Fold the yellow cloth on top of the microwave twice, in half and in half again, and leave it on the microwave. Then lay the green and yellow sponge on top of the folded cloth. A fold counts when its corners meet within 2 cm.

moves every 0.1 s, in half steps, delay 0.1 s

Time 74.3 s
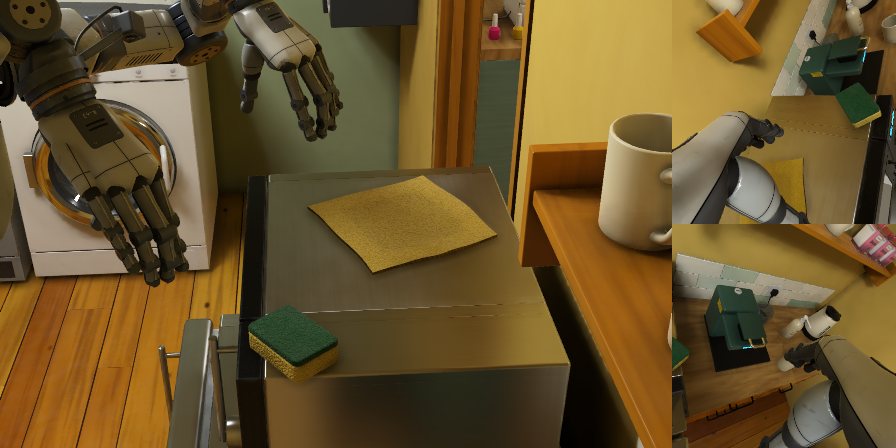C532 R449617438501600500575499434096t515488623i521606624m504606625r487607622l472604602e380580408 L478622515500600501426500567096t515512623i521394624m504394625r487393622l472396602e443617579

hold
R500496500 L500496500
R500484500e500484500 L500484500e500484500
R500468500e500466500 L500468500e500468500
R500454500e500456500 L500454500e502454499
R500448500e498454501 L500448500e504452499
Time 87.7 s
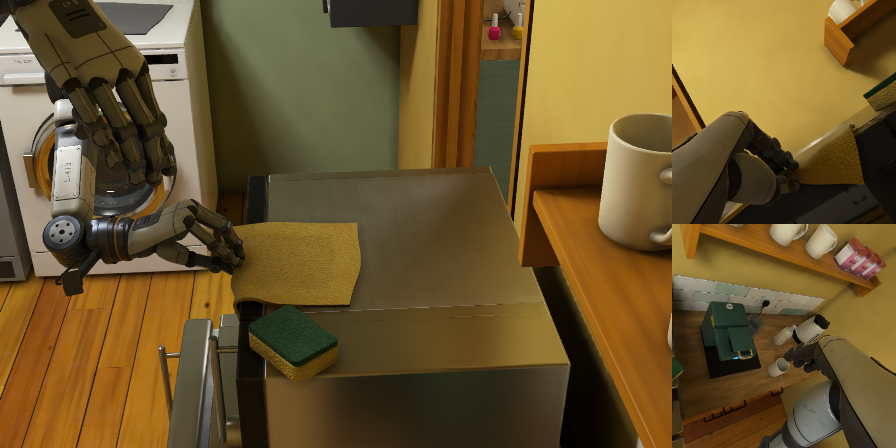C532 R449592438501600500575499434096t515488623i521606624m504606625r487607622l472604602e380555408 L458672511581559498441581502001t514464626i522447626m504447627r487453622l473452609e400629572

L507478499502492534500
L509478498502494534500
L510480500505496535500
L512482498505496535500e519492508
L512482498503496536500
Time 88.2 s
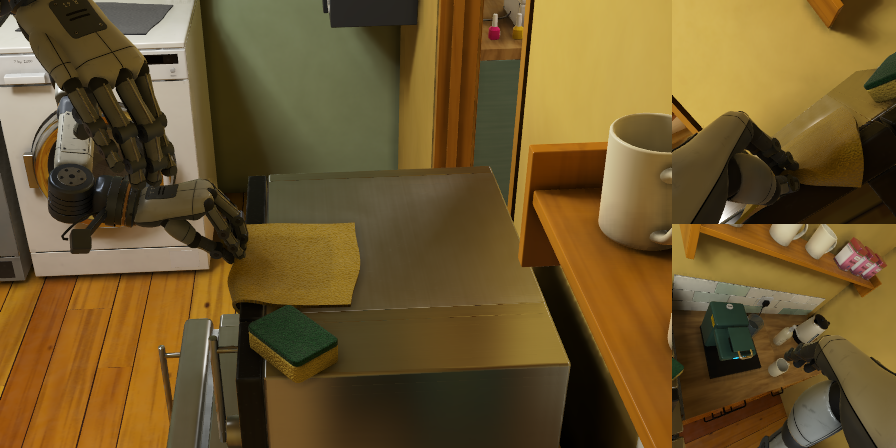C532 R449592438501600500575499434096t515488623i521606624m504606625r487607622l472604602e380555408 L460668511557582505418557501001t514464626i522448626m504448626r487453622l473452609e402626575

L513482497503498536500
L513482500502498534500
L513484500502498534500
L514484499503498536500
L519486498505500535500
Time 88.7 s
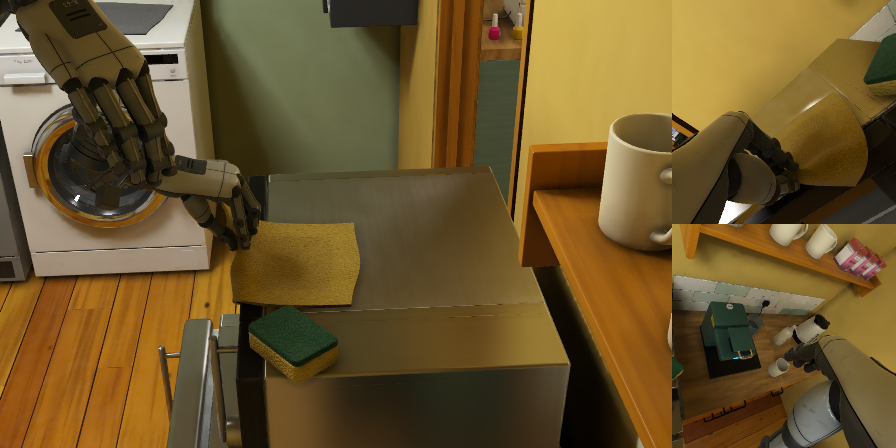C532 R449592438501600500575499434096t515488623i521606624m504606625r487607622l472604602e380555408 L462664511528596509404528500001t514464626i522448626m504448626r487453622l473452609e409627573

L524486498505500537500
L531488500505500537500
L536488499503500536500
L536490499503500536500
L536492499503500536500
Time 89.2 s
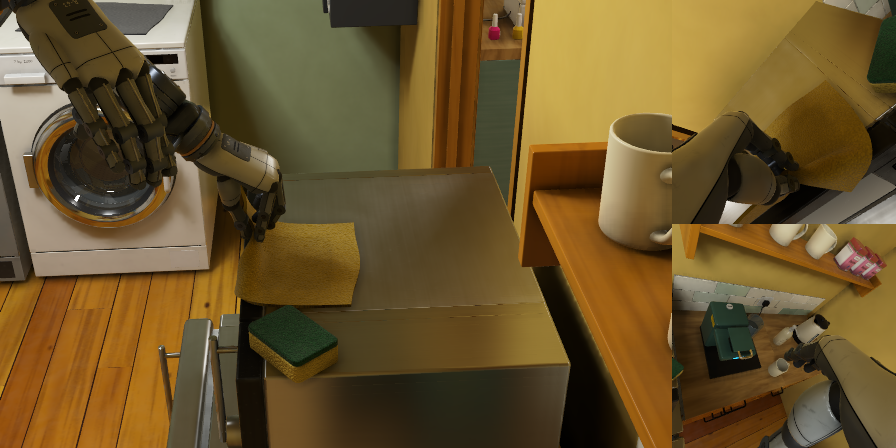C532 R449592438501600500575499434096t515488623i521606624m504606625r487607622l472604602e380555408 L469660511495599513400495501001t514464626i522448626m504448626r487453622l473452609e424630565

L533496499503500536500
L533498499503502536500e556490470
L533502499502502534500e558478479
L533504499502502534500e556472483
L531504500501502536500e554468481
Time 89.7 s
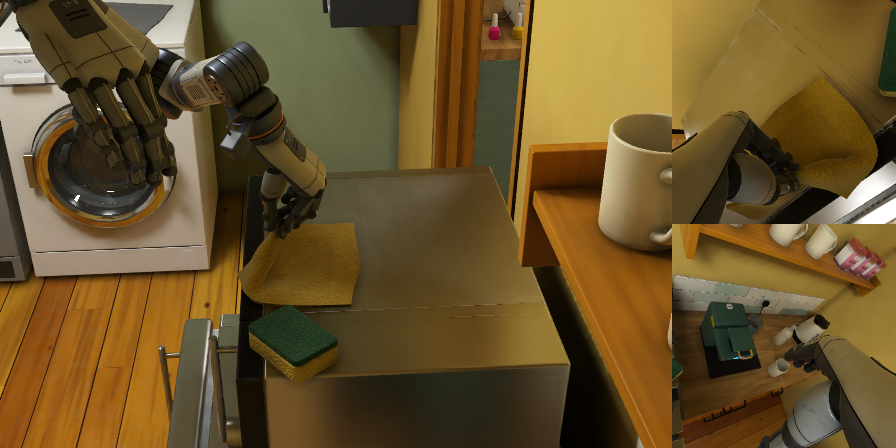C532 R449592438501600500575499434096t515488623i521606624m504606625r487607622l472604602e380555408 L477660511463591517407462501001t514464626i522448626m504448626r487453622l473452609e439626557

L530504499501502533500e552468481
L530504499501502530500e548468479
L526504500501502527500e539472478
L516502500501500517500e523482487
hold
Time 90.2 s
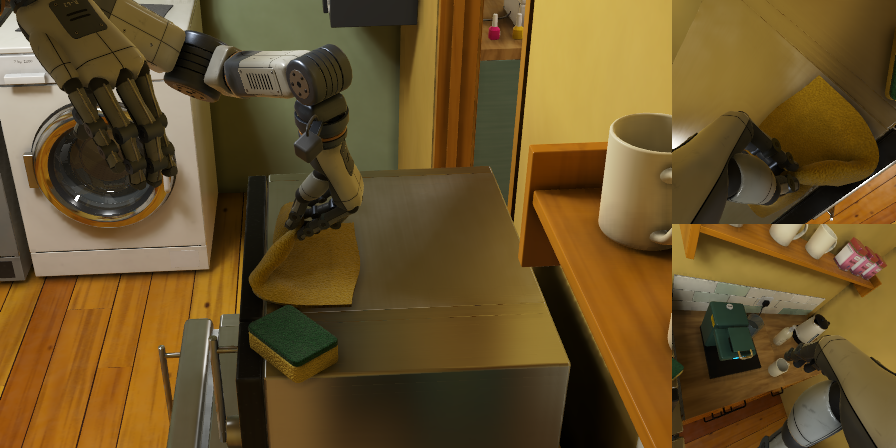C532 R449592438501600500575499434096t515488623i521606624m504606625r487607622l472604602e380555408 L483660511440578520421439502000t514464626i522449626m504448626r487453622l473452609e449619553

hold
hold
hold
L500500500
hold
L493498501499500493500
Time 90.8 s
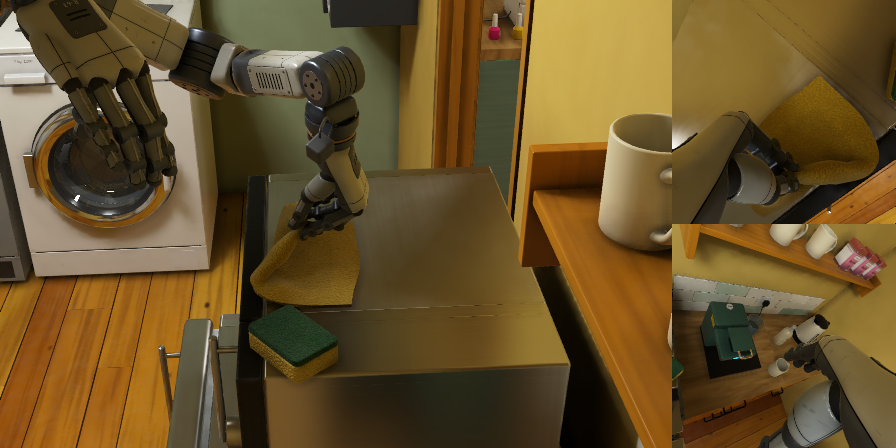C532 R449592438501600500575499434096t515488623i521606624m504606625r487607622l472604602e380555408 L484660511438576519422437502000t514464626i522449626m504448626r487453622l473452609e450619552

L482496500498498478500e482496538
L472494500499498467500
L464494501498498463500
L464494501498498463500
L466494499498498463500
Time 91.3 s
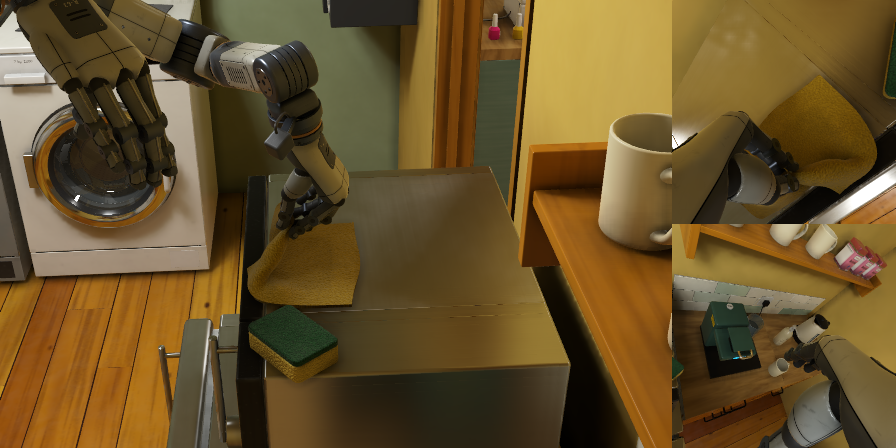C532 R449592438501600500575499434096t515488623i521606624m504606625r487607622l472604602e380555408 L478659511459589517409458502000t514464626i522448626m504448626r487453622l473452609e443618563

L466496499497498464500
L463500499497498464500
L462504500498498463500
L460510499495500463500
L459514500495500463500
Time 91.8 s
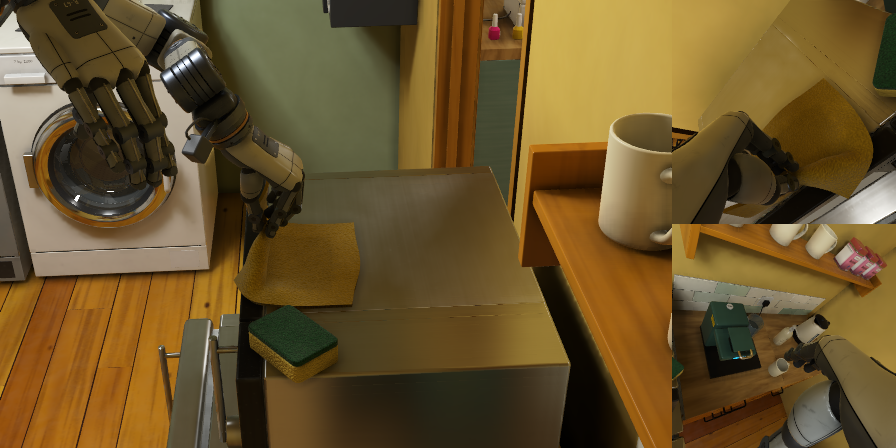C532 R449592438501600500575499434096t515488623i521606624m504606625r487607622l472604602e380555408 L470659511492599514400492500000t514463626i522448626m504448626r487453622l473452609e433618572

L459514500497500464500
L464514501497500464500
L474514500495500463500
L481516502497502461500
L486516501497502461500
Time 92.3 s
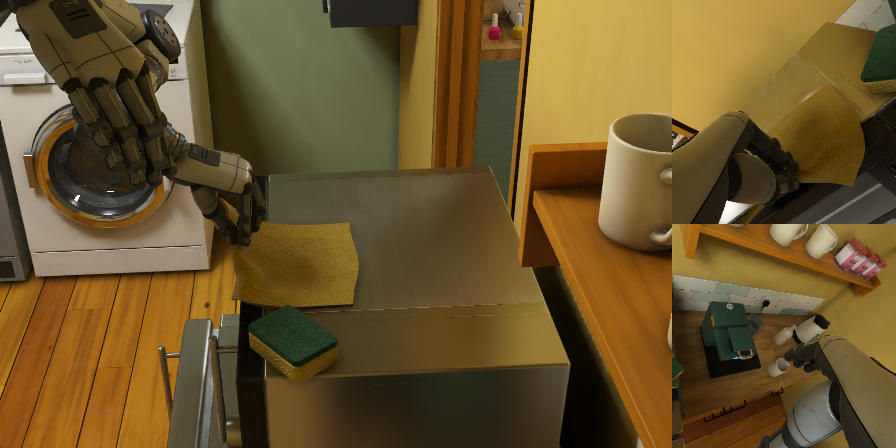C532 R449592438501600500575499434096t515488623i521606624m504606625r487607622l472604602e380555408 L462663511522597509403522500000t514463626i522448626m504447627r487453622l473452609e424620575

L487516503497502461500
L488516502497502461500
L488518502497502461500
L488518502495502463500
L491518502495504463500e483514488
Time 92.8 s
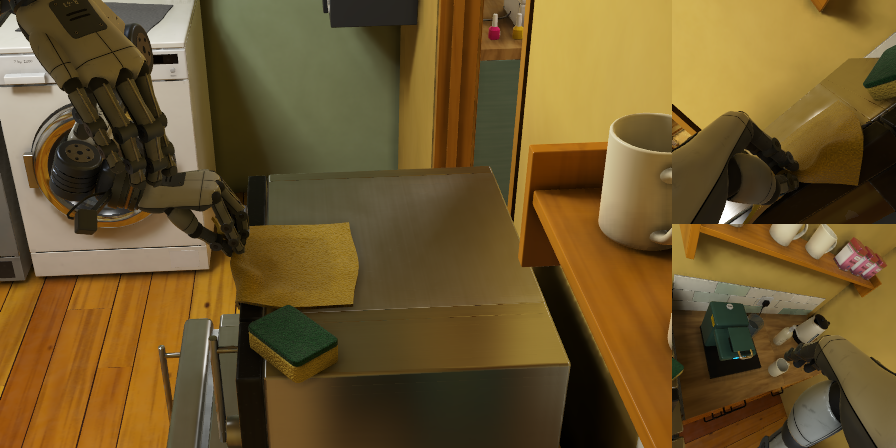C532 R449592438501600500575499434096t515488623i521606624m504606625r487607622l472604602e380555408 L459667511555584506416555500000t514462626i522447626m504447627r487453622l473452609e415624575

L494516502497506464500e489514486
L496516501497506464500e490516485
L496516501498506466500
L497510500497506474500
hold
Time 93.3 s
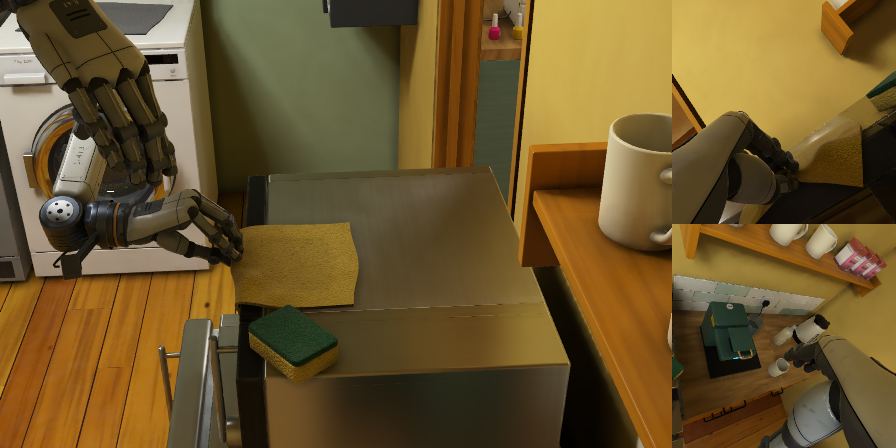C532 R449592438501600500575499434096t515488623i521606624m504606625r487607622l472604602e380555408 L458671511581559499441581502000t514462625i522447626m504447627r487453622l473452609e410629571

hold
L501500502
hold
hold
L513500500501496504500
L524500501501494507500
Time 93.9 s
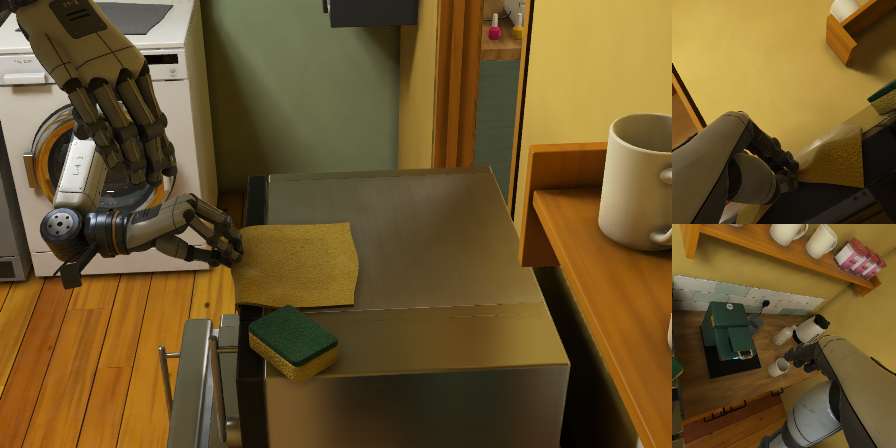C532 R449592438501600500575499434096t515488623i521606624m504606625r487607622l472604602e380555408 L458671511582557498443582501000t514462625i522447626m504447627r487453622l473452609e410629571

L530498502499492508500
L530498502500492510500
L538500502501492507500
L545502505501492507500
L543504506
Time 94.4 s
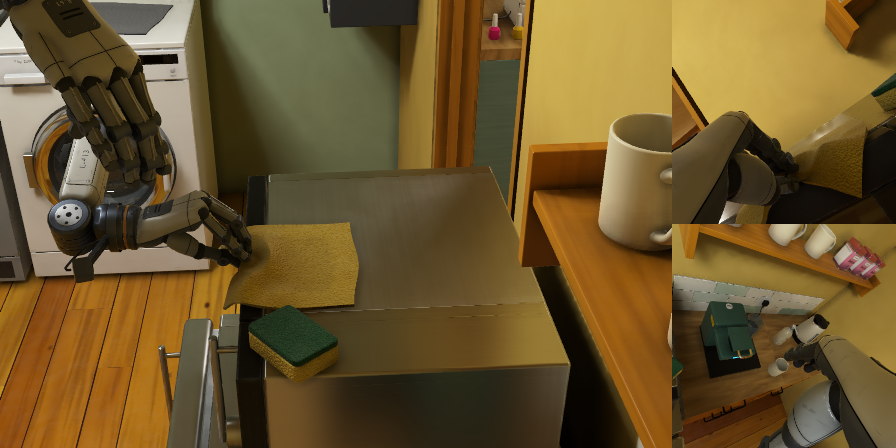C532 R447592438501600500575499434096t515488623i521606624m504606625r487607622l472604602e380555408 L461670511577564503436577498001t513465626i522450626m504449626r487453622l473452609e412629571

hold
hold
Lt504481495
hold
L533510506i499503499l499499500
L517510505t503493498i500492502m499491502r499490502l496490503
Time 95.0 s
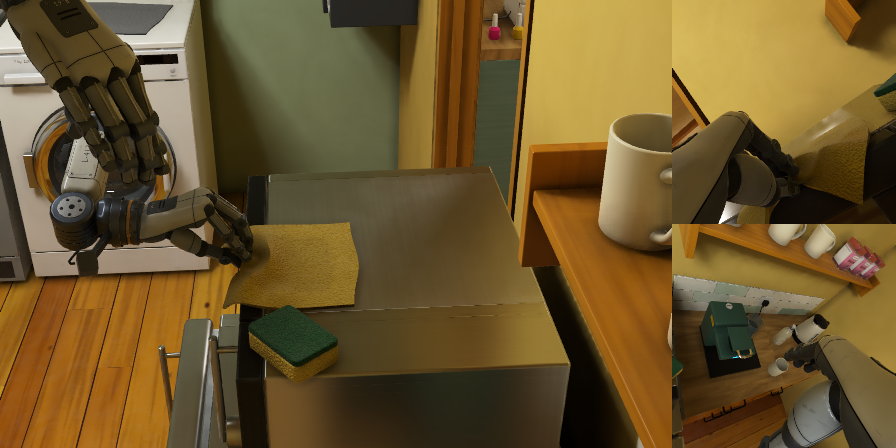C532 R447592438501600500575499434096t515488623i521606624m504606625r487607622l472604602e380555408 L462670511574567504433574496001t512468626i521452625m504451625r487453622l473452609e412629571

L498510504501500492500t503514500i501471504m499471503r498472503l497474503
L485508504501502486500t503529499i500462502m500461501r498459500l499464499
L476508502502502480500t502532499i499466499m500472498r501471498l502470497
L476506499502502477500t501523497i499482497r502487498
L486506499502504480500t500509498i500490497m500493498r502492498l503493498
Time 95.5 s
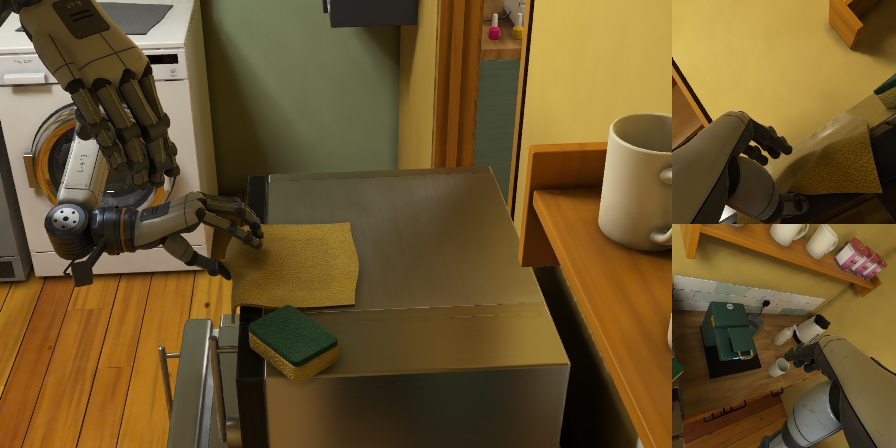C532 R449592438501600500575499434096t515488623i521606624m504606625r487607622l472604602e380555408 L460671511580560504440580497060t515491626i521417628m504414627r486415623l470415610e409631569

L496508498501502489500t500502500l502495498
L500508500m500497500
L498508501t500499500r500499500
L497508500
L497508500
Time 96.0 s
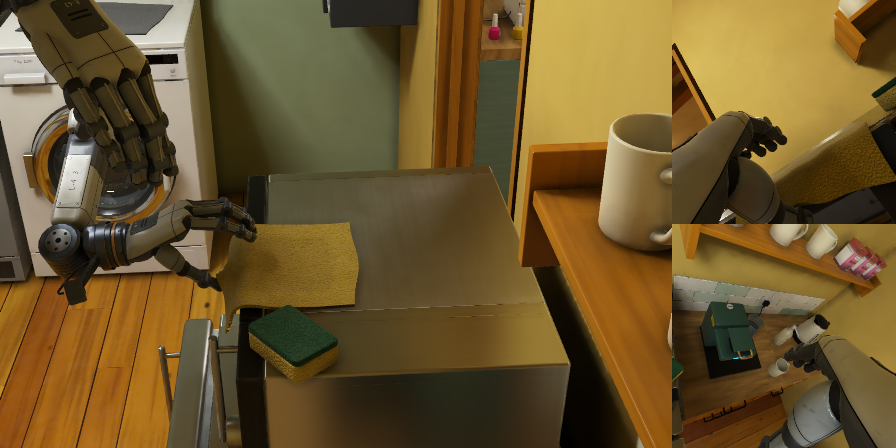C532 R449592438501600500575499434096t515488623i521606624m504606625r487607622l472604602e380555408 L458673511585553504447585499076t515499625i521408625m504407625r488407621l473408608e407633567

L497508500
L498508501
L500508500
L497508500
L497508500
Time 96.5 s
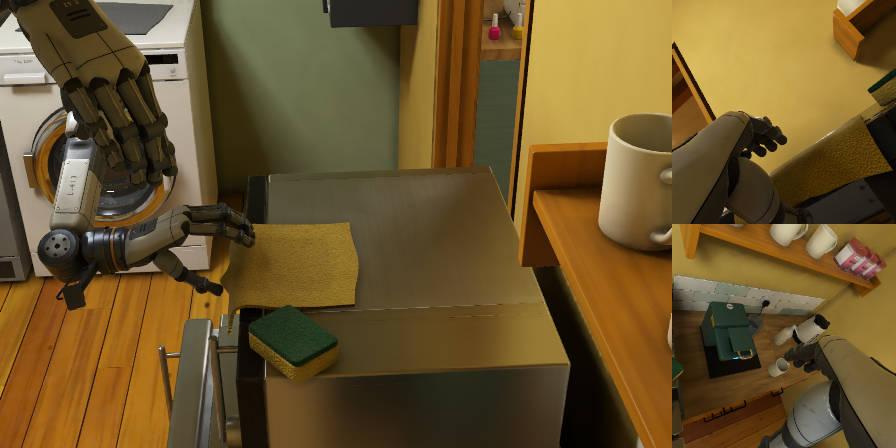C532 R449592438501600500575499434096t515488623i521606624m504606625r487607622l472604602e380555408 L457675511585553504447585499076t515499624i521407625m504407625r488407622l473408608e407633566

L498508501
L500508500
L497508500
L497508500
L498508501
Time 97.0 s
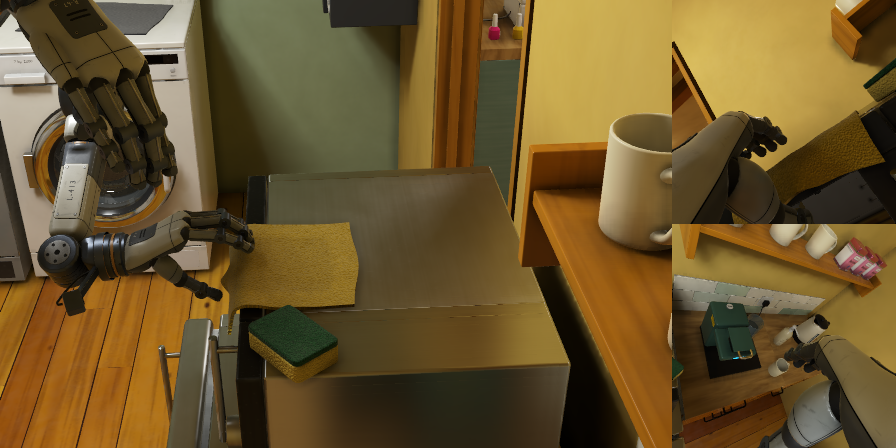C532 R449592438501600500575499434096t515488623i521606624m504606625r487607622l472604602e380555408 L457677511585553504447585499076t515499624i521407625m504407625r488407622l473408608e406634565

L498508501
L498508501
L499506498
L499506498
L497508500
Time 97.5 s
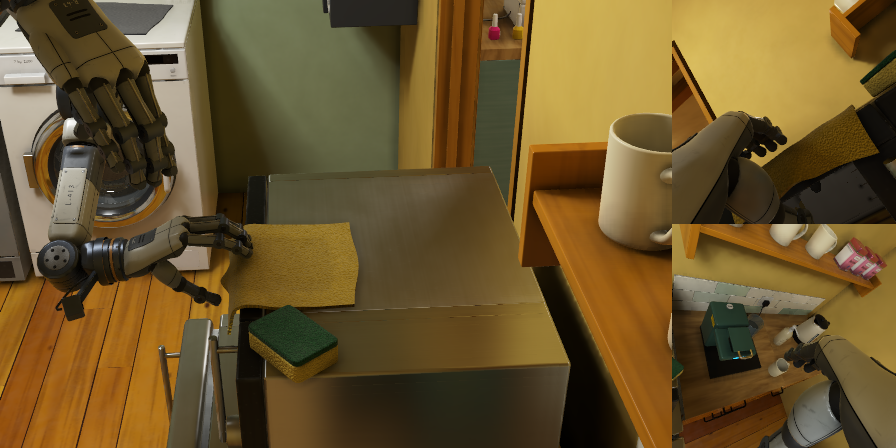C532 R449592438501600500575499434096t515488623i521606624m504606625r487607622l472604602e380555408 L456679511585553504447585499076t515499624i521407625m504407625r488407622l473408608e406635564

hold
L500502500
hold
hold
L500502500
L500510500
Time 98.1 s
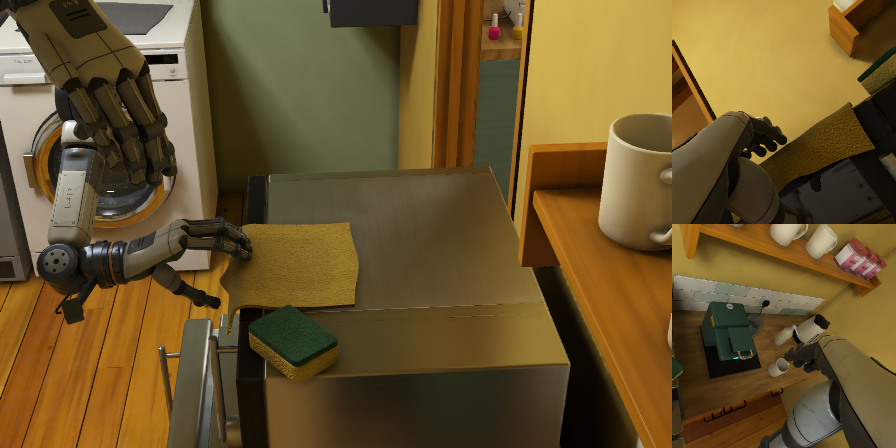C532 R449592438501600500575499434096t515488623i521606624m504606625r487607622l472604602e380555408 L456680511585553504447585499076t515499624i521407625m504407625r488407622l473408608e405635563

L500512500
L500508500
L500506500
L500506500
L500506500
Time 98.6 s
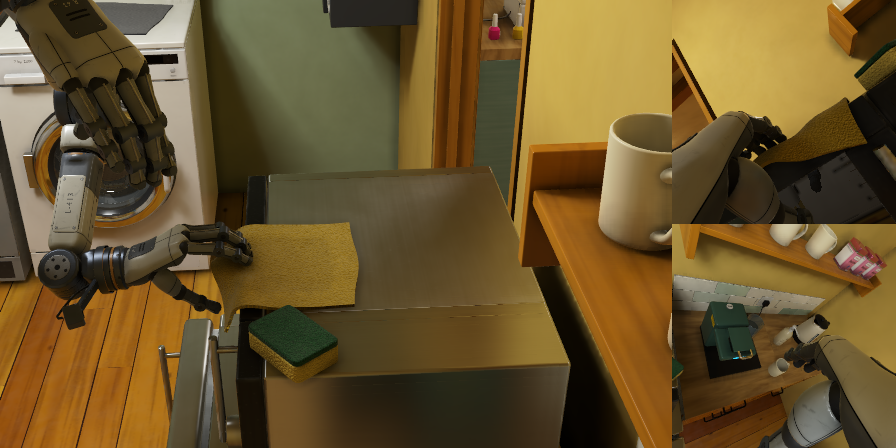C532 R449592438501600500575499434096t515488623i521606624m504606625r487607622l472604602e380555408 L456682511585553504447585499077t515499624i521406625m504406625r488407622l473408608e405636562

Li500502501m501502500
L506504501i500503501
L511502501m500503500
L517504502498498501500i500504500
L523504502498496501500m500504500
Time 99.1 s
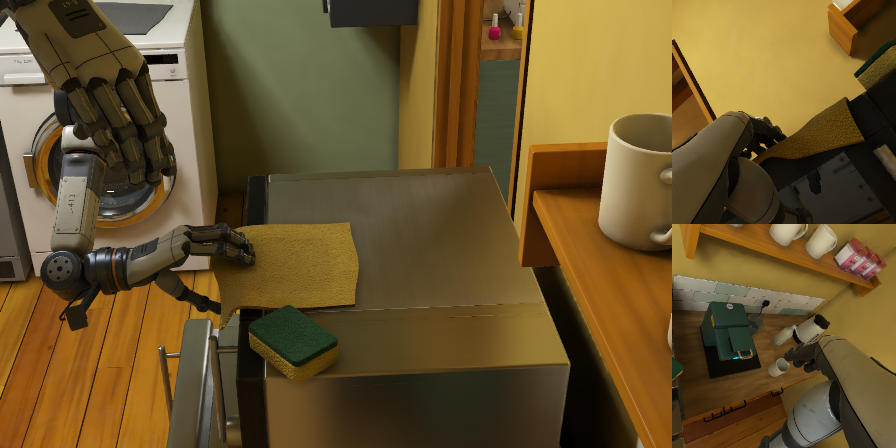C532 R449592438501600500575499434096t515488623i521606624m504606625r487607622l472604602e380555408 L458682511585552504448585498077t515498624i521406625m504406625r488407622l473408608e406636562

L525504503501496502500i500504500
L525504503501496502500i500504501
L521504501i500504501
L517506502500498503500i500505501m500504501
L513506503
